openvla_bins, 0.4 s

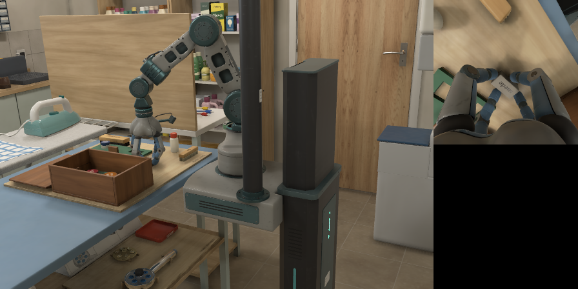R -241 52 1644, 5 95 31, -47 29 -83, 55, tips 0 -35 158, 25 0 158, 0 38 158, -27 0 158. Base. Camera 584, -4 -95 -31

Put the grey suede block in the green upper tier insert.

128 128 128 128 128 128 60 128 129 127 125 128 128 128 125 128 132 128 127 128 128 128
